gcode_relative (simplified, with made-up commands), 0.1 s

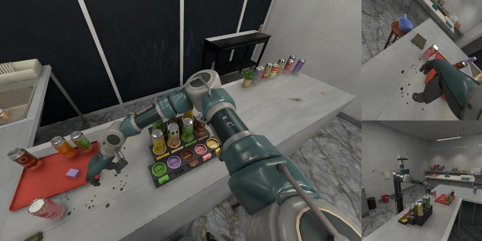R 465 115 148, -1 0 -100, -5 100 0, 65, tips 15 7 124, 24 87 126, 6 87 125, -10 40 66, -22 39 60. Base. Head -28 46. Camera 126 -40 714, 61 -32 -72, -47 -88 0

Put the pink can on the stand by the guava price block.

G91 G1 X3.0 Y23.4 Z2.9 A-0.2 B0.1 C0.3 S65.4
